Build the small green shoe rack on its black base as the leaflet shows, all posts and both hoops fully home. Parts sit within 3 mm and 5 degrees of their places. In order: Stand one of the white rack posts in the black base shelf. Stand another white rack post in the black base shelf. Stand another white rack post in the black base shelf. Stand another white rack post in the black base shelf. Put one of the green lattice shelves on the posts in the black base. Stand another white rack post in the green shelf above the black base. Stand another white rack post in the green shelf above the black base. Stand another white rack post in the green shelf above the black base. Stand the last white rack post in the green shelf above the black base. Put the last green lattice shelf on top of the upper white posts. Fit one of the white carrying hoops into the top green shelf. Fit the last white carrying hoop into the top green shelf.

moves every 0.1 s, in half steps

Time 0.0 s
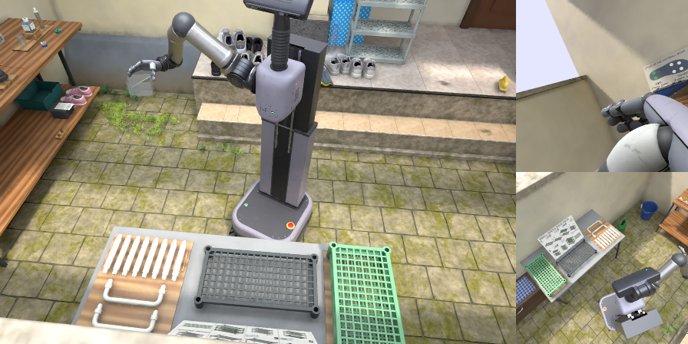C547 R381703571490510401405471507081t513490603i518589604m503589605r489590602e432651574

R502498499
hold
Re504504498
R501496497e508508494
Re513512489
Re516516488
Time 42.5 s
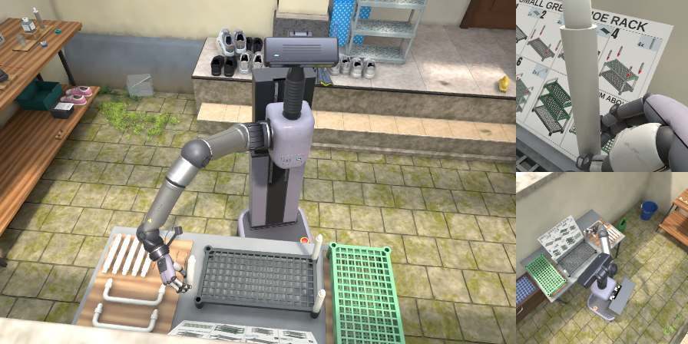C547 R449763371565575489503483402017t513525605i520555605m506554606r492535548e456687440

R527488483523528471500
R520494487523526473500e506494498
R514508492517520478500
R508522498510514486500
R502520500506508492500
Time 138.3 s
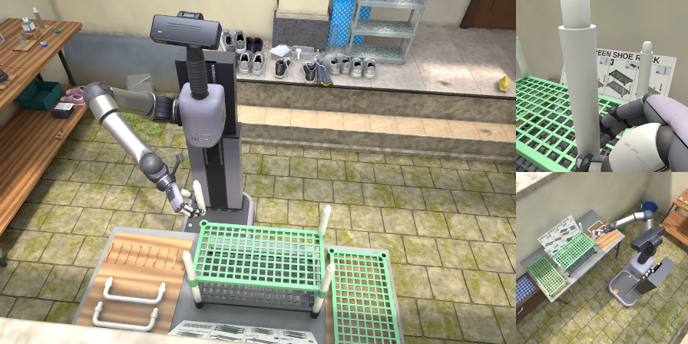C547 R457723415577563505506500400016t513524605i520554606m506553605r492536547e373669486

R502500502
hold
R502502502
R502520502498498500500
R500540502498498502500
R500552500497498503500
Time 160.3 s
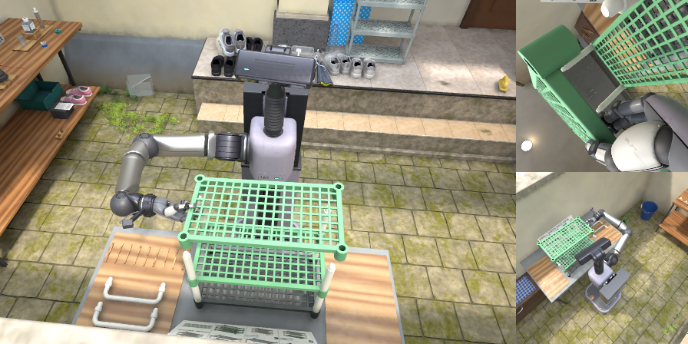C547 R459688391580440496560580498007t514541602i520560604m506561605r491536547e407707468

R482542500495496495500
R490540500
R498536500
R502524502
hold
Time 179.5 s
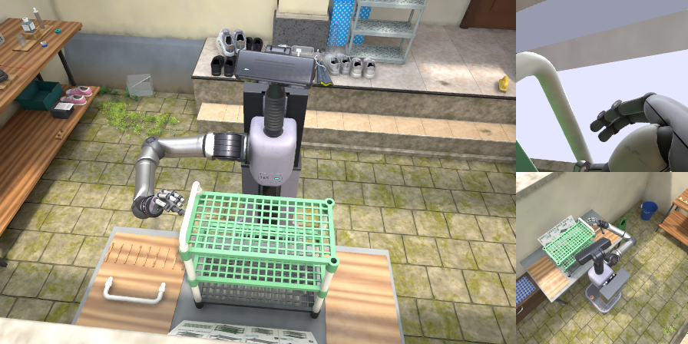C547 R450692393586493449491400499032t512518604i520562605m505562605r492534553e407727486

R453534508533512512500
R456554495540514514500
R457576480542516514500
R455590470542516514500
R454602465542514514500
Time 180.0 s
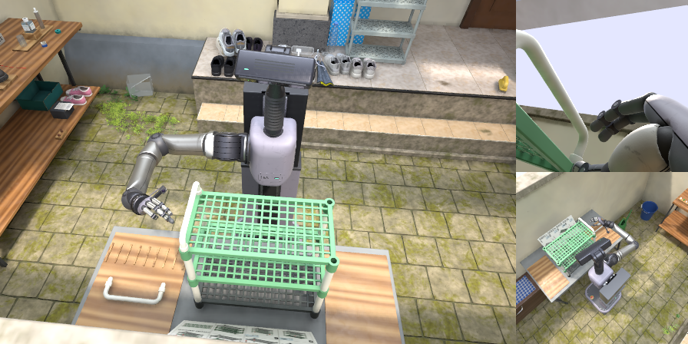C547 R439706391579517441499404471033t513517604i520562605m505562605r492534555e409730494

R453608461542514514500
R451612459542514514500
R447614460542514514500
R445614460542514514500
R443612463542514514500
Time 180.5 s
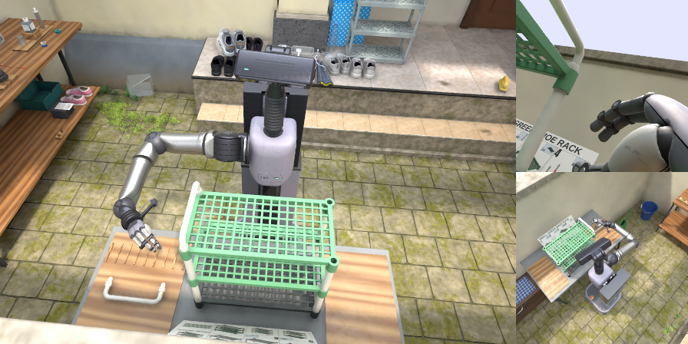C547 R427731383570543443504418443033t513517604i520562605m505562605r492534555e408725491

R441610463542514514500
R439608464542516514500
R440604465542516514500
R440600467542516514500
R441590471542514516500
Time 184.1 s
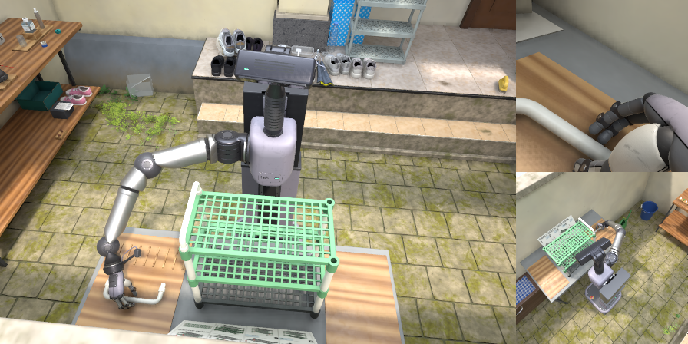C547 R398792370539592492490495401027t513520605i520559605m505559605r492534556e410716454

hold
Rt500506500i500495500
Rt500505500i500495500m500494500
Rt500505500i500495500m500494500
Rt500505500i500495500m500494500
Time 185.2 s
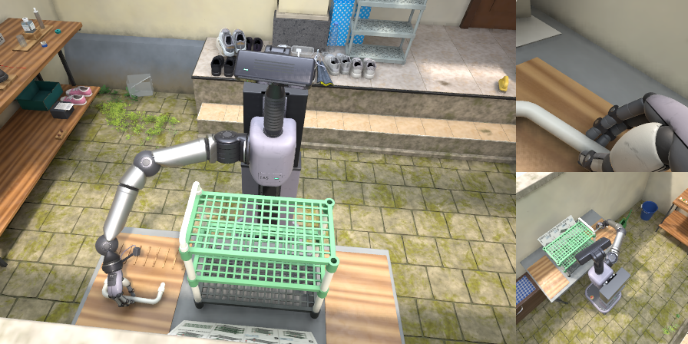C547 R398788370538592491490494401011t513528604i519551605m505552605r492534554e409714456

R504406501471502510500i500496499r500500498
R505396497464504512500r500500498
R507390493460504512500t500509497r500500498
R508384488458506513500
R509380484460506512500r500500498
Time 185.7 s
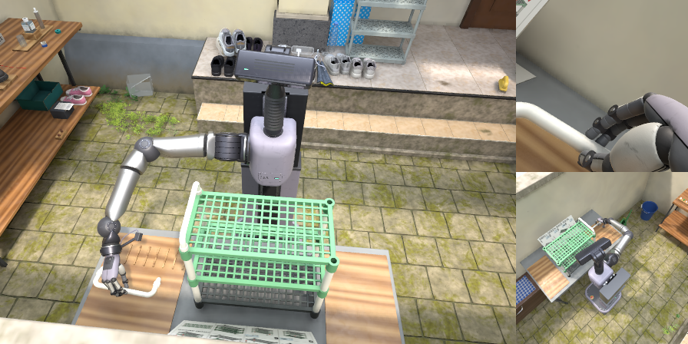C547 R398766368529589465488468406011t512528605i520551605m505553605r492534551e406716474

R508378480460506514500
R510378478464508514500
R509376476466508513500t501508498r500501498
R511376475468508513500
R513376475470510514500
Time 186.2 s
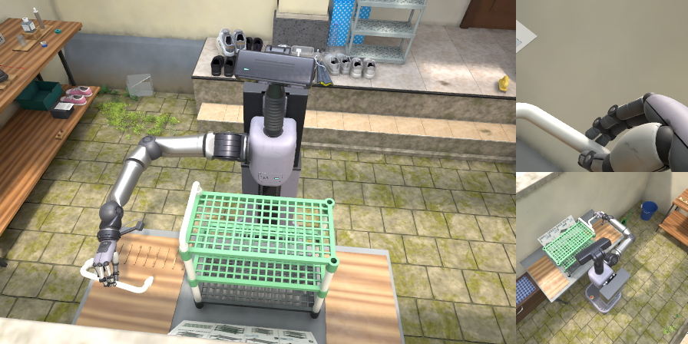C547 R399739362518578441488442419011t512528605i520551605m505553605r492535548e406720480

R515376474472510514500
R517376474476510511500
R515376474478510511500
R516376476480512510500
R516376476480512510500
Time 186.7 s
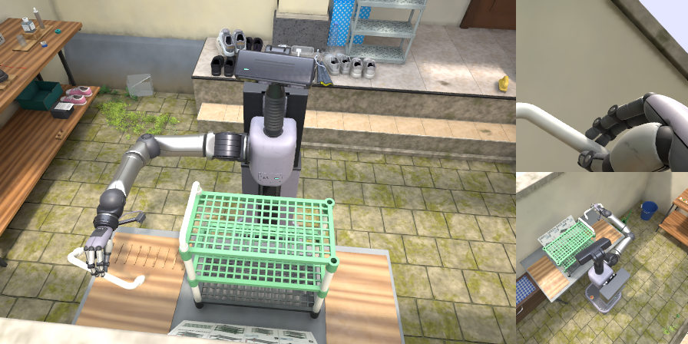C547 R402711356506567426488427433011t512528605i520551605m505552605r492535548e406715476

R518374478482512510500
R518374478484514510500
R518374480486516509500
R517378484488518509500e511454463
R516388487489518508500
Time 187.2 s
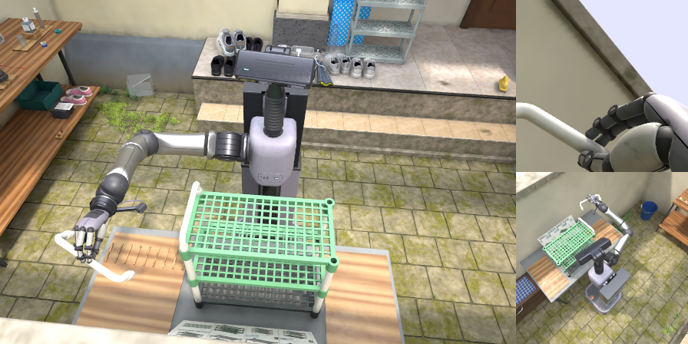C547 R404683351493558419487419443011t512528605i520551605m505552605r492535548e407704469

R516406489492520510500
R514422491494522509500
R513444493495520507500
R508468498497514505500
hold
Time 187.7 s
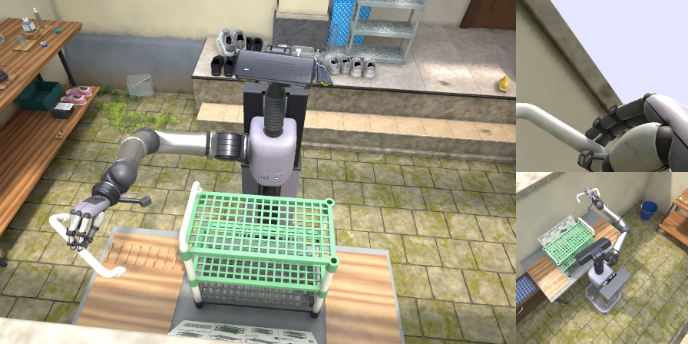C547 R407667349478553418484415449011t512528605i520551605m505552605r492535548e410697463

hold
hold
hold
B499502500
R502500500 B497506500
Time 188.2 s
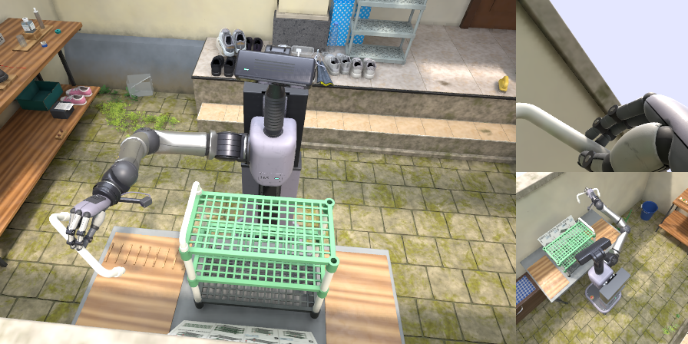C547 R407667349477553418484415449011t512528605i520551605m505552605r492535548e410697463

B494513500
B491521500
B487528500
B484534500
B481540499
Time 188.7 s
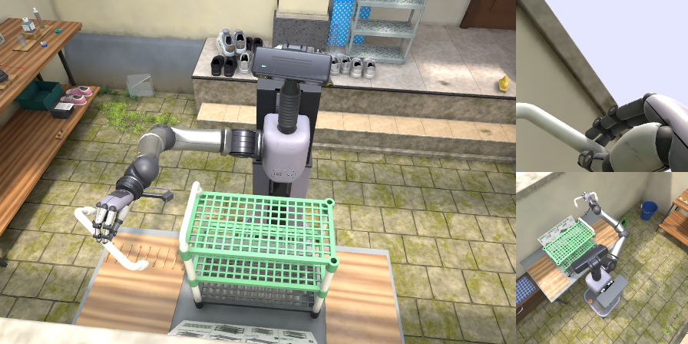C547 R421667354477553418484415449011t512528605i520551605m505552605r492535548e422697468

B479546499
B477551500
B475555500
B473559500
B471562499
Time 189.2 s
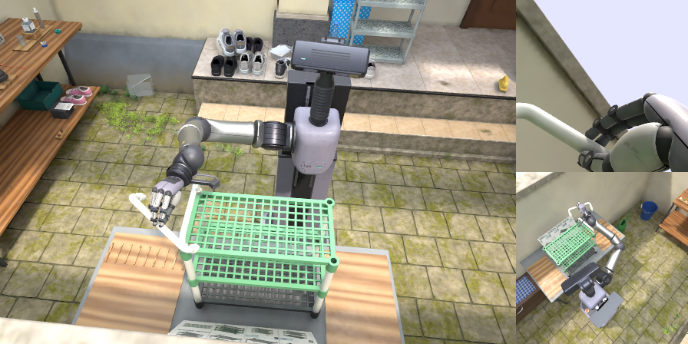C547 R450667366477553418484415449011t512528605i520551605m505552605r492535548e451697479

B471564499
B470565499
B470566500
B470566500
B470565500
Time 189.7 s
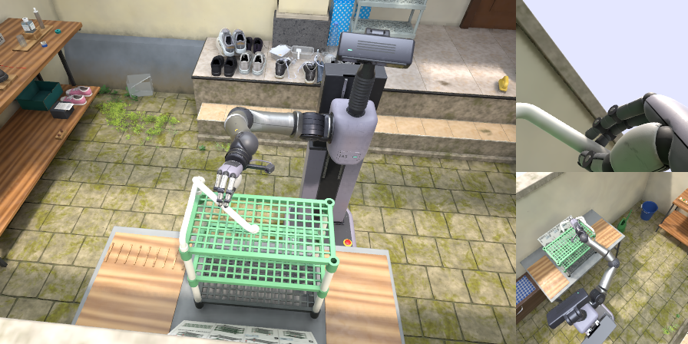C547 R486667380477553418484415450011t512528605i520551605m505552605r492535548e487697493

B471563499
B472561499
B474557500
B475553500
B478549500
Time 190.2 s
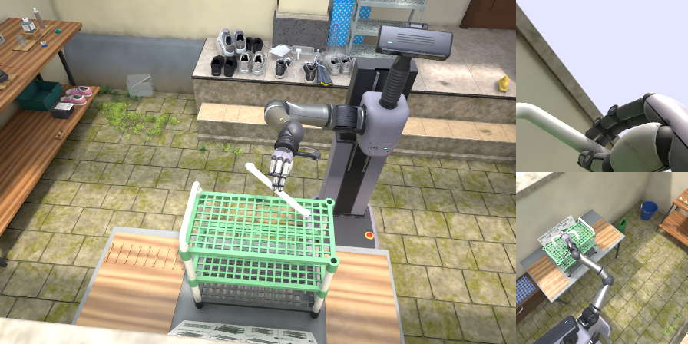C547 R518667392476553418484415450011t512528605i520551605m505552605r492535548e519697506

B480544499
B483537499
B486531500
B489524500
B492518500
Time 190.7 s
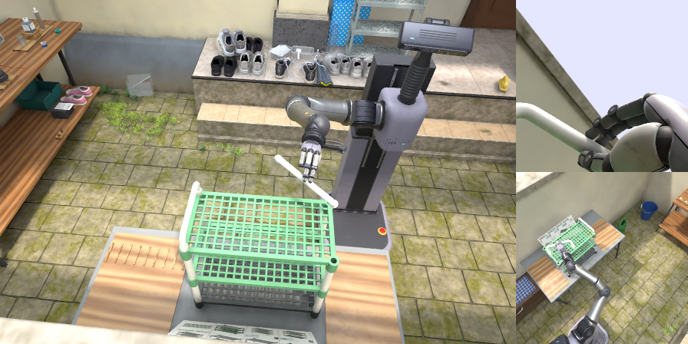C547 R535667399476553419484415450011t512528605i520551605m505552605r492535548e539697513

B495510500
hold
hold
R500502498497486497500
R506500499493470495500
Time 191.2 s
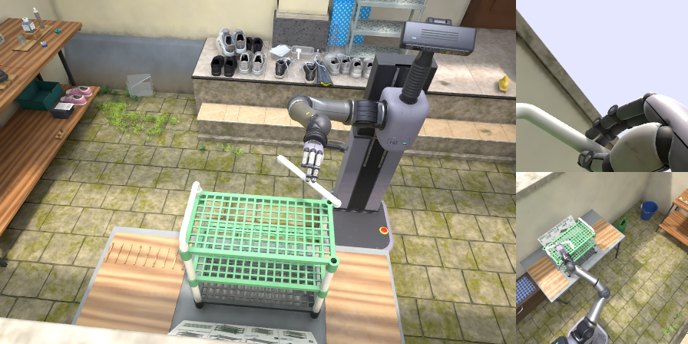C547 R537668399481553417485415449011t512528605i520551605m505552605r492535548e541697514

R510498498489460494500
R511498496486458493500
R515498493484462493500
R520498488485468495500
R527498484483472497500
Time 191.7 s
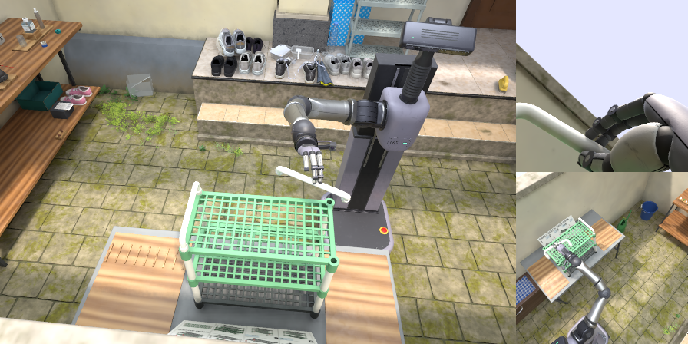C547 R540667397508544411495411456011t512528605i520551605m505552605r492535548e540699515

R542500475481474498500
R554506466477476499500
R563514460474492503500
R565520458471510508500
R558522463473526510500e507512474
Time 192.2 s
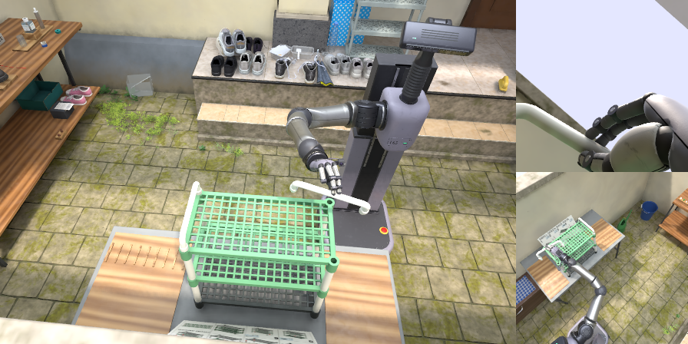C547 R552670389513527405500404472011t512528605i520551605m505552605r492535548e541706507

R545520472478532511500e508498478
R531520481484538510500
R520518488486540509500
R514518491488542509500
R510516492490542508500t502509497i499495498m500497499r500501500
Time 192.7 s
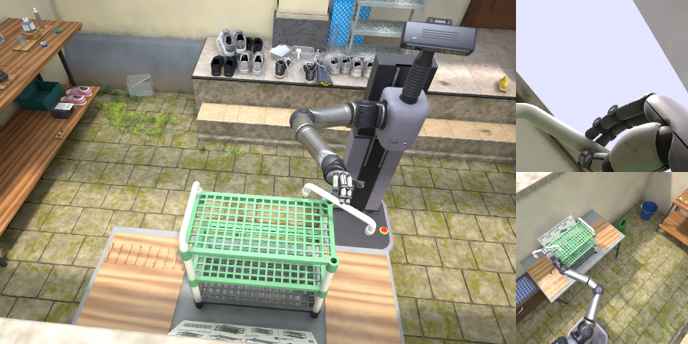C547 R556674385483515403501401485011t512528605i520551605m505552605r492535548e543705502

R509516492490542508500
R507514492490544508500
R505514495491544508500
R505512495491544506500
R503512497491542506500
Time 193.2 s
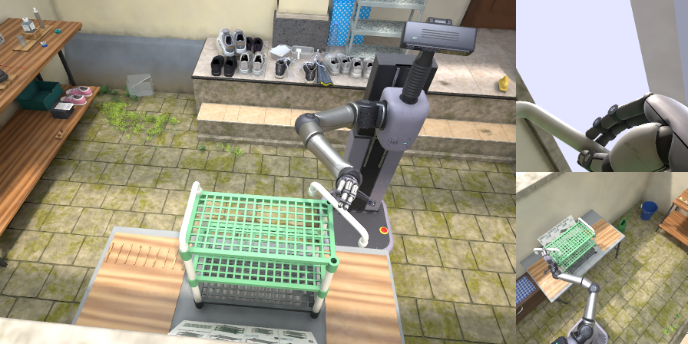C547 R556677383452507413502400491011t513528604i520551605m506552605r492536548e547703495

R503510497491542506500
R502508498491544508500
R501506496493544508500
R501506496493544508500
R502506498493544506500e542510448
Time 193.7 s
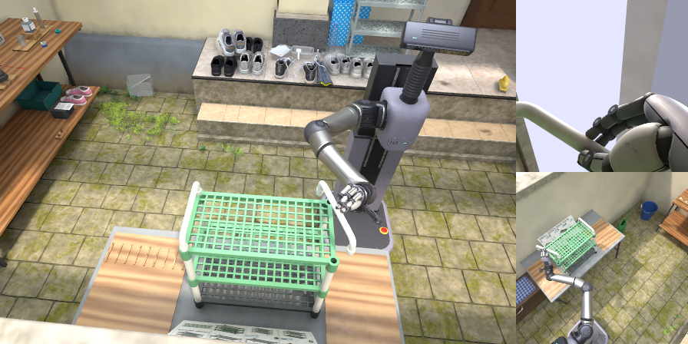C547 R555679383426499433506400496011t513528604i520551605m506552605r492536548e554703484

R503504497491544506500
R503504497493542506500t500508498
R503502497493542506500
R503500497493542506500
R504500499495530503500
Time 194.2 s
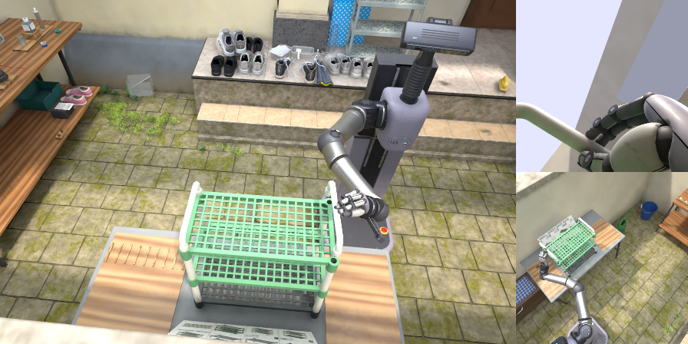C547 R554680383410493458509400499011t512528605i520551605m506552605r492536548e565704473

hold
hold
hold
hold
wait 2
R503496503
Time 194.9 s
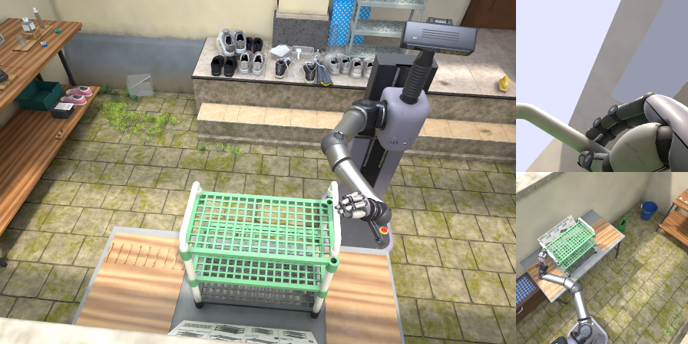C547 R554680383407492464509400500011t512528605i520551605m506552605r492536548e568705471

R505496505
hold
hold
hold
R504510501498498500500
R509524502
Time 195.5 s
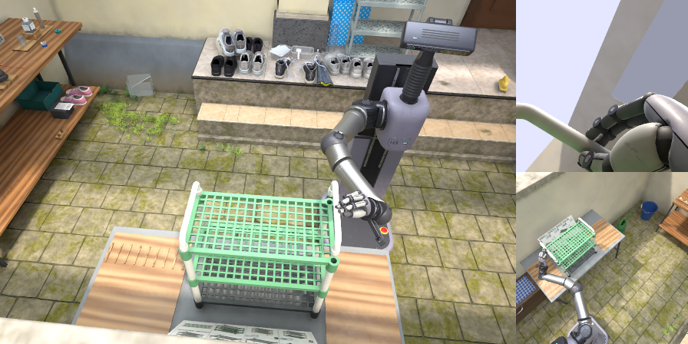C547 R555680383407492464509400500011t512528605i520551605m506552605r492536548e568705471

R509530502496498501500
R507526503498498500500
R504520501
R502518502
R502518502
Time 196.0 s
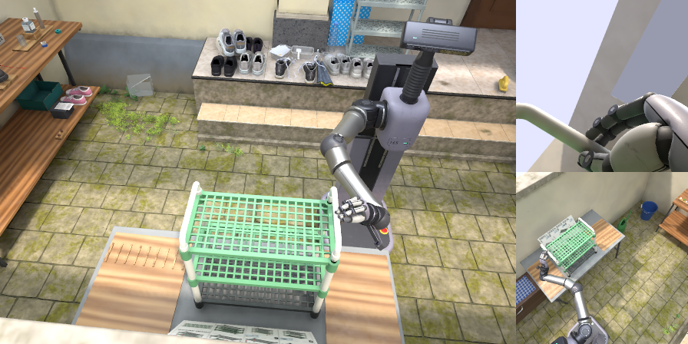C547 R556686383408491463509400501011t512528605i520551605m506552605r492536548e568707471

R502520502
R503522503
R503522503
R503514503
hold
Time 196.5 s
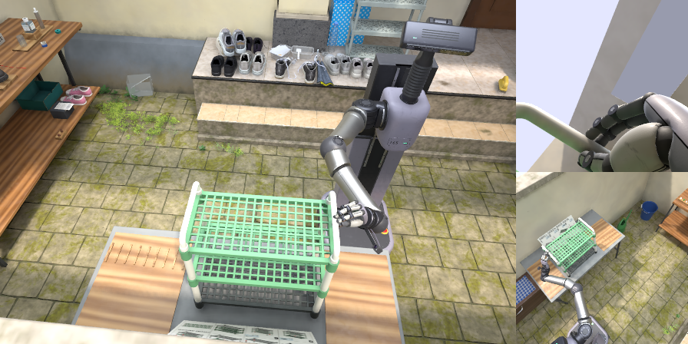C547 R556691383408491463509400501011t512528605i520551605m506553605r492536548e568709471

R502500502
hold
Rt501510497m500495498r500500499
Rt501508498i499496499m500496499
Rt500502500i500498500m500499500r499500500
R502500502500502500500t500499500i500501500m500501500r500500501
R502498502500504500500t500497500i500502500m500502500
R502498500500506500500t500496500i500503500m500503500
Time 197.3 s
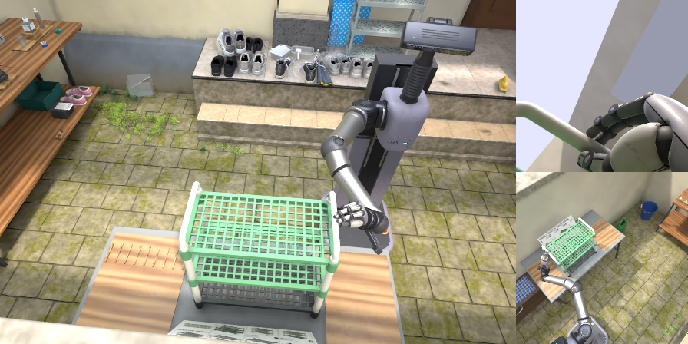C547 R556691383407491464509400501015t512527605i520554605m506555606r491536548e569709470

Rt500495500i500504500m500504500
R507498503500504500500t500488500i500512500m500511500r500499503
R522498510t500481500i500519500m500518499r500498505
R541496518500500502500t500475500i500524500m499523499r500498506
R547494527501490504500t500479499i500518499
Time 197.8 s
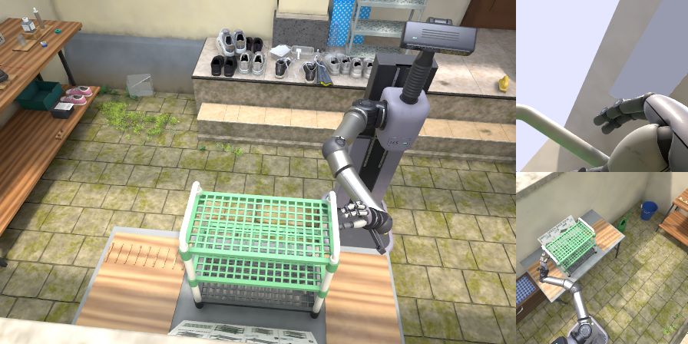C547 R560692384407491465510400500060t512504605i520576606m506577606r492534553e570709470

R542490534503478505500t500487499i500510499r500500503
R531484549504466507500e434488553
R524476566502460510500e419490572
R524470591499458513500
R529466608497460513500
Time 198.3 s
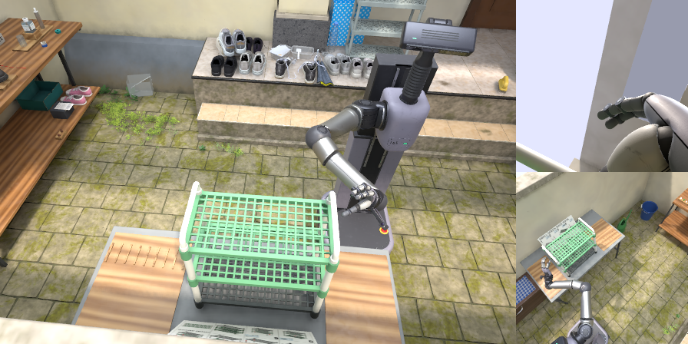C547 R566688397420486442516401502074t512495604i520582605m505582605r492534555e556706482

R538470619491464514500
R548476619487468515500
R554488607481476516500
R555496593477482517500
R550502569471490516500
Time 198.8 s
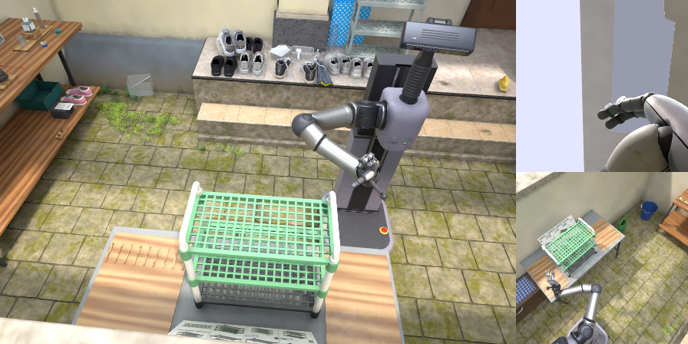C547 R577684420436470429525405518074t512495604i520582605m505582605r492534555e545706498

R541506547469496517500
R528506525478498511500
Re504508491
R505500503
R500500502498500500500
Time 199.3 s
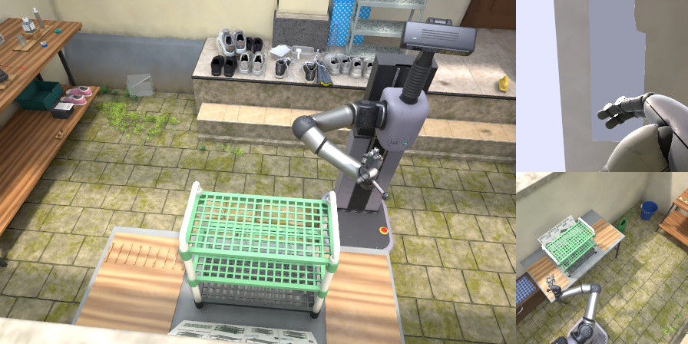C547 R581684425439458433530409529074t512495604i520582605m505582605r492534555e545708497

hold
R502498500
hold
hold
hold
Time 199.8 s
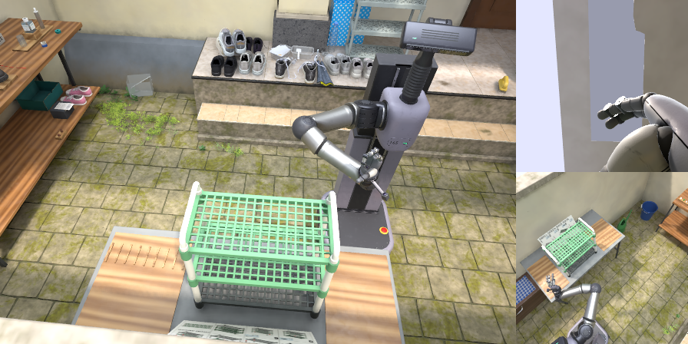C547 R581684425439457433530410530074t512495604i520582605m505582605r492534555e545708497

hold
hold
hold
hold
hold
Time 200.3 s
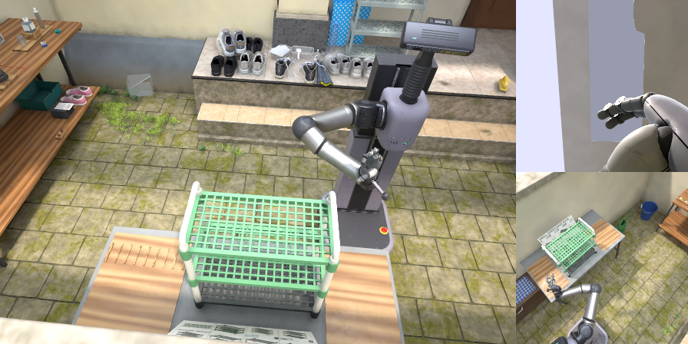C547 R581684425439457433530410530074t512495604i520582605m505582605r492534555e545708497

done
